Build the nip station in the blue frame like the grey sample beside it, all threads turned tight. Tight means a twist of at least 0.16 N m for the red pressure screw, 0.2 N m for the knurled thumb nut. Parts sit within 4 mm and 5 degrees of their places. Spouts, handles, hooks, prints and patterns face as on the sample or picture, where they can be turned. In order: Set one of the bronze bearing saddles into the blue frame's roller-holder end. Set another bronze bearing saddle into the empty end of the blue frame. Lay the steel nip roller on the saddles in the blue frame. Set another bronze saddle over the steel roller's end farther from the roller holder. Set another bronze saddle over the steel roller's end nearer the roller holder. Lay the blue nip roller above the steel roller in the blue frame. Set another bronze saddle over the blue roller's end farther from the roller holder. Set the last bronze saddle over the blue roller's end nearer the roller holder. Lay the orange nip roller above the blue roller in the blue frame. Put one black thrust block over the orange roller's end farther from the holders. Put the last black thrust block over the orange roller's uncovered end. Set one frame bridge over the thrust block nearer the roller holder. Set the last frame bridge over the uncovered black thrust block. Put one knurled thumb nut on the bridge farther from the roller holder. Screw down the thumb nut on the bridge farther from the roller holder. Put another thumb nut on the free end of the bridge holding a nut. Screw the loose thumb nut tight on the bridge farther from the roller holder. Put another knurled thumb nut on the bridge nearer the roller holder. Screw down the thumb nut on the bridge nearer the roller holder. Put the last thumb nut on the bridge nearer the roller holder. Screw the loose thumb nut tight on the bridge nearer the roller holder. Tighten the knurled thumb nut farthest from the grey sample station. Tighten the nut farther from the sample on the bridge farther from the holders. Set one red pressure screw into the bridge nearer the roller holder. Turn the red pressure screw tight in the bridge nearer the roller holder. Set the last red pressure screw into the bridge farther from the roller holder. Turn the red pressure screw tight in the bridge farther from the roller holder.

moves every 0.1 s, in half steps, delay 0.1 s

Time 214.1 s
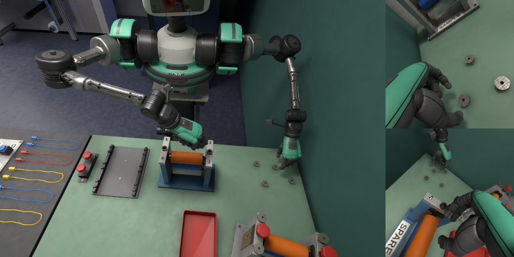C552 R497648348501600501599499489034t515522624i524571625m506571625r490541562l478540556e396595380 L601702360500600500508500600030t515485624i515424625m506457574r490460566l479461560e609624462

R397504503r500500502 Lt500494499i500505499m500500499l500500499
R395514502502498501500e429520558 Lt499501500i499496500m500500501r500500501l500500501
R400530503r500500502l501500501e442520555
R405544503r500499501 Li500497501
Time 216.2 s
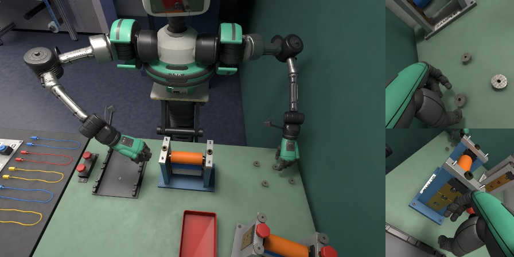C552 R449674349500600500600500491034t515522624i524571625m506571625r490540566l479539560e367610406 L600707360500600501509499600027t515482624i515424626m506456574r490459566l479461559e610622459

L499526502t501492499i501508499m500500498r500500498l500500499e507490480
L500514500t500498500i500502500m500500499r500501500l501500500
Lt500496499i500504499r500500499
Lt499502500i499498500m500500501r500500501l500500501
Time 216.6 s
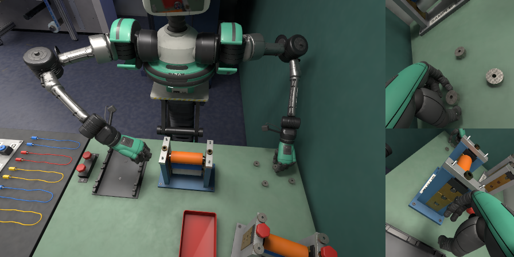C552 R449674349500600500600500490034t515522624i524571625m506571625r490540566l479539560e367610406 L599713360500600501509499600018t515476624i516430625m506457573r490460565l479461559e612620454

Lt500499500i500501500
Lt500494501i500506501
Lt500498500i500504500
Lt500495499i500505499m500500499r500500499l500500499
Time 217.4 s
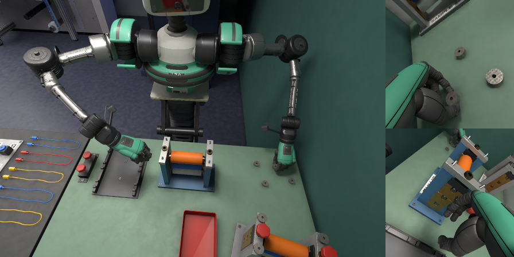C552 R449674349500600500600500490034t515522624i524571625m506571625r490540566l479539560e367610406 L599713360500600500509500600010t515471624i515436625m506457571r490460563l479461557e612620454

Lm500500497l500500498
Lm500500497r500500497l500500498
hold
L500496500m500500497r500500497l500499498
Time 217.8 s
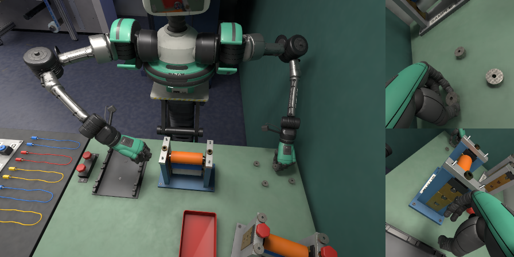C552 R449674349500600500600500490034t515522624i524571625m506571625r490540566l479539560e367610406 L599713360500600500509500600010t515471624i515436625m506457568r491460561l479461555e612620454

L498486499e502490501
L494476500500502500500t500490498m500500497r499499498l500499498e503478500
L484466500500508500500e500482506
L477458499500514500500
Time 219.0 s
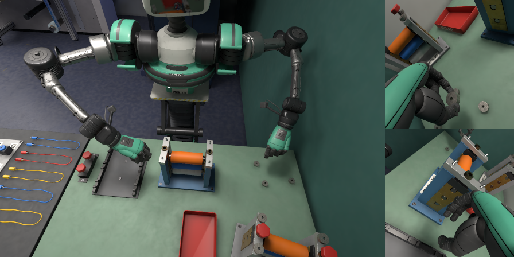C552 R449674349500600500600500491034t515522624i524571625m506571625r490540566l479539560e367611406 L579681360502600499550500587010t515471624i515436625m507456563r490457556l478458551e611614459

L434422496499538502500
L434428496499538502500
L433436498502540501500
L433444498502540501500
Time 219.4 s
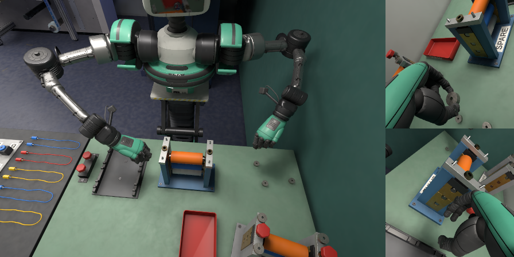C552 R449674349500600500600500490034t515522624i524571625m506571625r490540566l479539560e367611406 L565664359501600499573500569010t515471624i515436625m507456563r490457556l478458551e613614454

L430452498500538500500
L429460497500538500500
L428470498502538501500
L428478498500538503500
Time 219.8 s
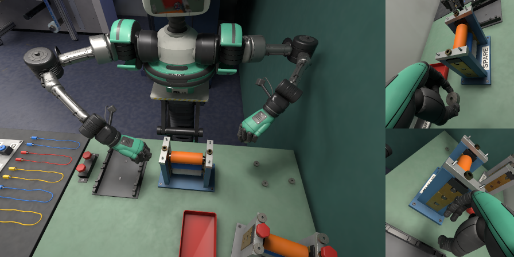C552 R449674349500600500600500490034t515522624i524571625m506571625r490540566l479539560e367611406 L550655359501600499590500544010t515471624i515436625m507456563r490457556l478458551e615613441

L426488497499538502500
L423494497499538502500
L422498499500538500500
Re500502500 L425500498500538500500e480482416
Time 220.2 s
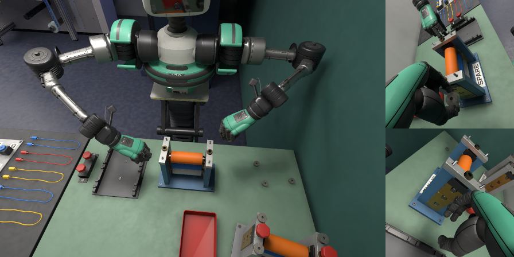C552 R449674349500600500600500490034t515522624i524571625m506571625r490540566l479539560e367611406 L534652358500600498599500517010t515471624i515436625m507456563r490457556l478458551e614611424

L430500498499534502500e477482422
L440498499499530502500e477486435
L465508501500518500500e484496460
R500498500 L486514501499506502500
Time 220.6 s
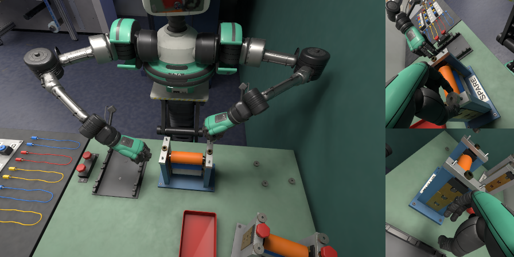C552 R448674349500600500600500490034t515522624i524571625m506571625r490540566l479539560e367611406 L520653358500600498600500492010t515471624i515436625m507456563r490457556l478458551e609607407

hold
L502504501t502489497
L502500501500500500500
L500500500
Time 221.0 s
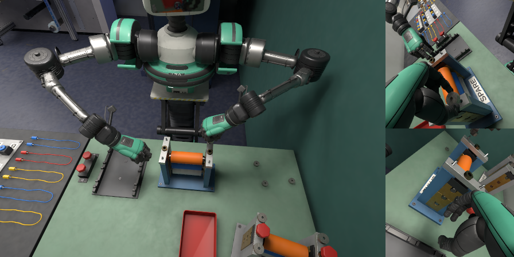C552 R449674349500600500600500490034t515522624i524571625m506571625r490540566l479539560e367611406 L519655358499600498600501491010t515471624i515436625m507456563r490457556l478458551e608608405

hold
hold
hold
L500500500503500500500
L498502499
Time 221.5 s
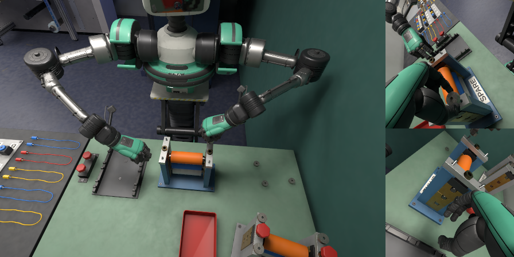C552 R448674349500600500600500490034t515522624i524571625m506571625r490540566l479539560e367611406 L519655358499600498600501491010t515471624i515436625m507456563r490457556l478458551e608608405

L497504500501500498500
L499504502501500498500
L500506500
L500506500
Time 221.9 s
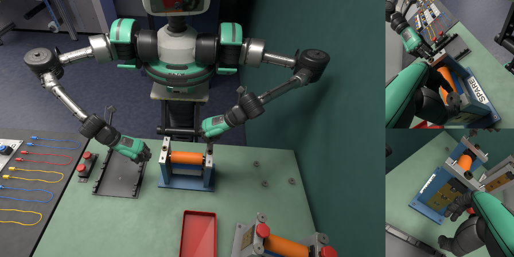C552 R448674349500600500600500490034t515522624i524571625m506571625r490540566l479539560e367611406 L519655358500600499600500491010t515471624i515436625m507456563r490457556l478458551e607608404

L500506500
L500504500
L500506500
L500506500
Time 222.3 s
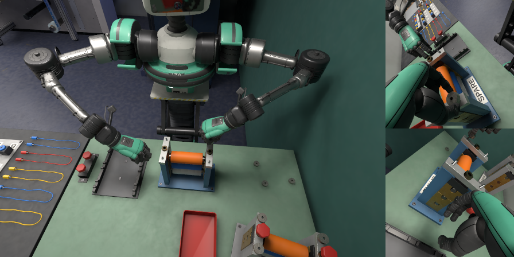C552 R449674349500600500600500490034t515522624i524571625m506571625r490540566l479539560e367611406 L519657358500600500600500491010t515471624i515436625m507456563r490457556l478458551e607608404

L500504500
L500504500
L500504500
L500504500t500490497
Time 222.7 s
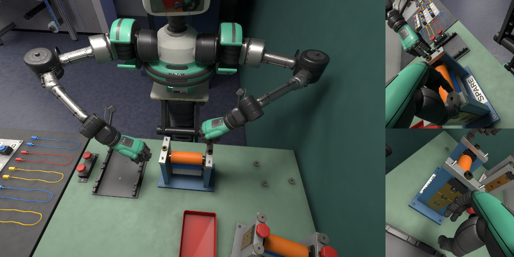C552 R449674349500600500600500490034t515522624i524571625m506571625r490540566l479539560e367611406 L519658358500600500600500491010t516471624i515436625m507456563r490457556l478458551e607608404

L498506499
L500498500
L500498500
hold
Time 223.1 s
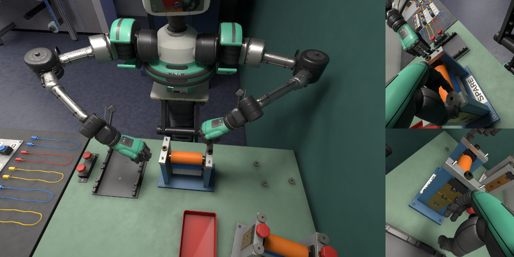C552 R448674349500600500600500490034t515522624i524571625m506571625r490540566l479539560e367611406 L519658358500600500600500491010t516471624i515436625m507456563r490457556l478458551e608608404

hold
hold
hold
L500500497500520500500t499487497i502511497
L501500498500542500500i502512497
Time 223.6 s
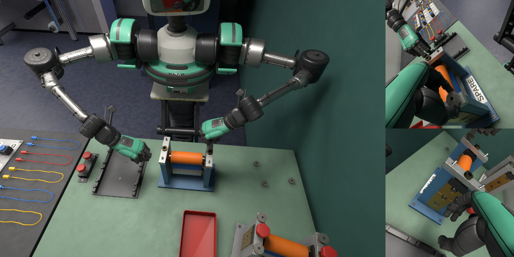C552 R449674349500600500600500490034t515522624i524571625m506571625r490540566l479539560e367611406 L519658358500600500599500489010t516471624i515436625m507456563r490457556l478458551e608608404

L501500498500562500500
L501500498501578498500i502512497
L501500498501586498500t499490497i502510497e456496435
L500500500500584500500t499493498i501507498
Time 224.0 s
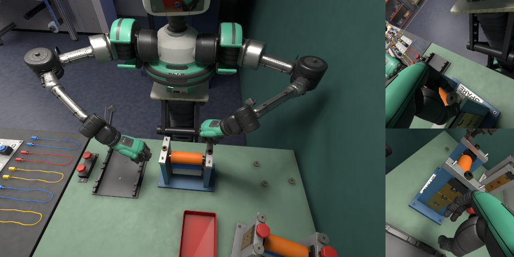C552 R449674349500600500600500490034t515522624i524571625m506571625r490540566l479539560e367611406 L519658358500600500582500443010t515470624i515435625m507456563r490457556l478458551e602609395

L500500500500570500500t500498499i500503499
L500500500500554500500t500501500i499500500
L500500500501530498500t500501500i500499500
L500500500501508498500t499502500i500498500
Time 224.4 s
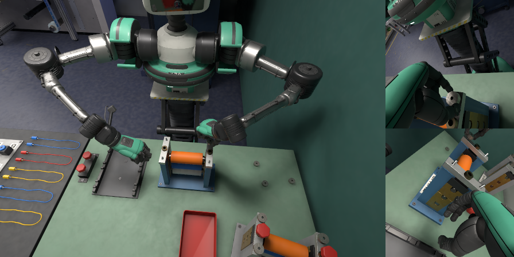C552 R448674349500600500600500490034t515522624i524571625m506571625r490540566l479539560e367611406 L519658358499600500547500412012t516472624i515434625m507456563r490457556l478458551e593609384

L500500500501486498500t500502500i501498500
L502500501500466500500t500503500i500497500e521496521
L502500501500448500500t500503500m500501503r500501502l500501501
L502500501500438500500m500500506r500504504l501503503
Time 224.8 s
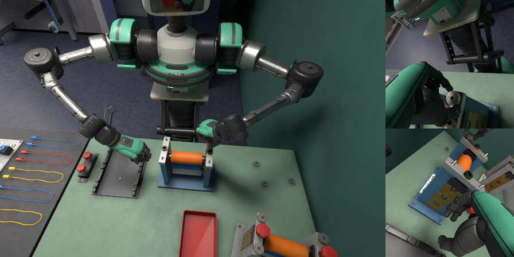C552 R448674349500600500600500490034t515522624i524571625m506571625r490540566l479539560e367611406 L519659358500600501561500421016t516475624i515431625m507456563r490457556l478458551e595608385

L500496500500444500500i500499500m500502507r500501505l500501504
L498500499500458500500m500500506r500501503l500501503e522496530
L492500488500476500500m500500505r500499505l500499504
L485500474t500498500i500502500m500499504r500501506l501501505
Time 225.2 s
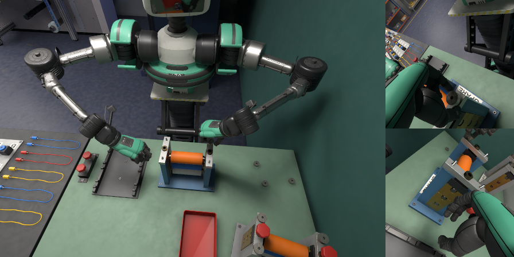C552 R449673349500600500600500490034t515522624i524571625m506571625r490540566l479539560e367611406 L519659358500600501585500448018t515476624i515430625m507457571r490459561l478460555e601609393

L487500475t500496500i500504500
L491498487i500504500
Lt500496500i500504500
L500500500i500503499r500500499
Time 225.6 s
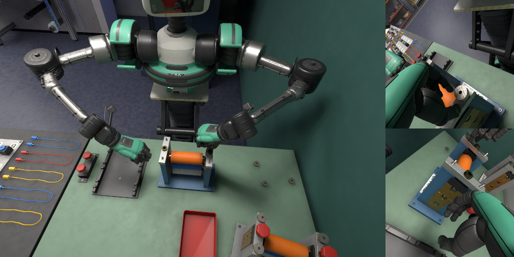C552 R448674349500600500600500490034t515522624i524571625m506571625r490540566l479539560e367611406 L516658353500600501586500449013t516473624i515433625m507456574r490460566l479461559e599608390

Lt499500500i500501500r500500499
Lt500498499i500503499
Lt500492498i501508498m500500498r500500498l500499498
Lt500500501i500499500m499500500r500500501l500499500
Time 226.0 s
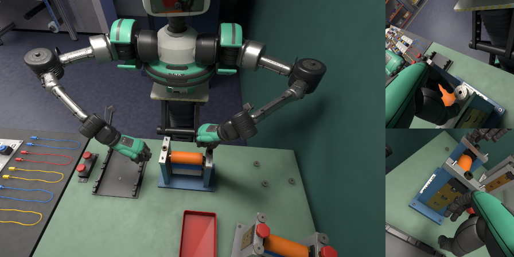C552 R449674349500600500600500490034t515522624i524571625m506571625r490540566l479539560e367611406 L517659353500600501586500449009t515470624i516436625m507456574r490460566l479461559e599608390

Lt500496499i500503499m500500499r500500499l500500499
Lt500504501i499496501m500500501r500500501l500501501
Lt500498499i500501500
Lt501494499i501505499m500500498r500499498l500500498
Lt500502501i500498501m500500501r500500501l500500501
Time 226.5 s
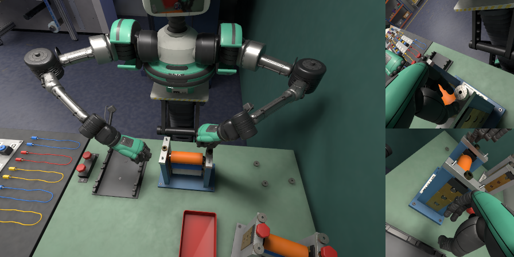C552 R448674349500600500600500490034t515522624i524571625m506571625r490540566l479539560e367611406 L517659353500600501586500449005t515468623i516438624m506456574r490460566l478461559e599608390

hold
L507500495t499506501
L518500489
L530500508
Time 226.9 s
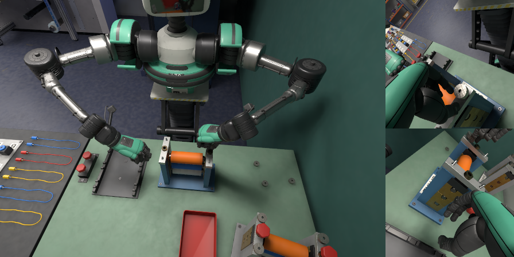C552 R448674349500600500600500490034t515522624i524571625m506571625r490540566l479539560e367611406 L518659353500600501586500449009t515470624i516436625m506456575r490460566l478461560e599609390

L542500547
L526500568
L493500563i502513498e516496524
L464498517i501511498e484488476
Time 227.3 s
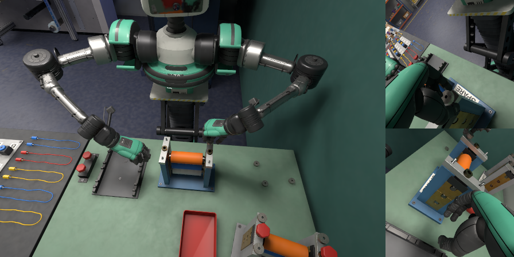C552 R448674349500600500600500490034t515522624i524571625m506571625r490540566l479539560e367611406 L522659361500600501586500450011t515471624i515432626m507456575r490460566l478461560e604609398

L450500460i500503500e462492443
L468504433i500499500
L504502440499500502500t494496500
L536502486t493492499
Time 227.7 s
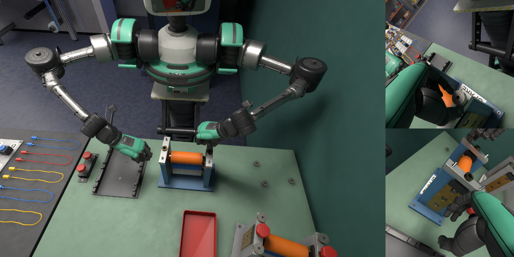C552 R449673349499600500600501491034t515522624i524571625m506571625r490540566l479539560e367611406 L516659354500600501586500449013t517474625i516437625m507456575r490460566l478461560e599608391

L553498543t498498500
L532496567
L495500561i502512499
L464500514t501501500i501509499
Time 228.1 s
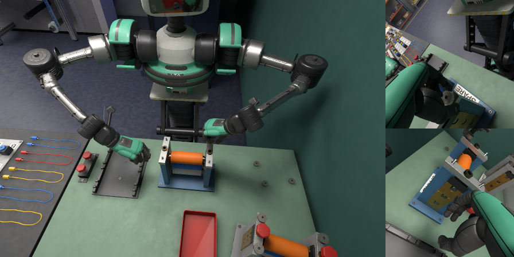C552 R448674349500600500600500490034t515522624i524571625m506571625r490540566l479539560e367611406 L522659361500600500586500450011t514470624i515432625m507456575r490460566l478461560e604609398

L449500458i500502500e462490443
L468500433
L506500441t494496499
L537502487t493492498
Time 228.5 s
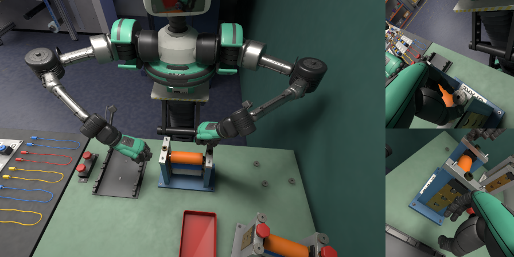C552 R449674350499600500600501491034t515522624i524571625m506571625r490540566l479539560e367611406 L516659356500600500586500450015t520477625i516437625m507456575r490460566l478461560e599608391

L553498543t498498499
L532498567
L495502561
L464500514i501509498
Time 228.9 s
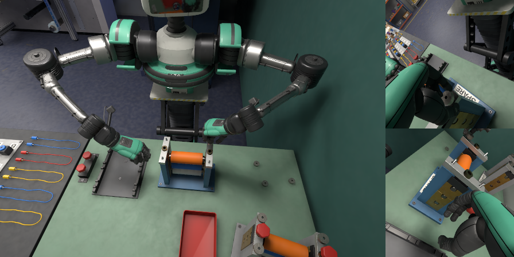C552 R448674349500600500600500490034t515522624i524571625m506571625r490540566l479539560e367611406 L522659361500600500586500450011t515470624i515433626m507456575r490460566l478461560e604609398

L449500458t500500501i500502500e462490443
L468500433
L506500441t494496500i500499500
L536502486t494492499
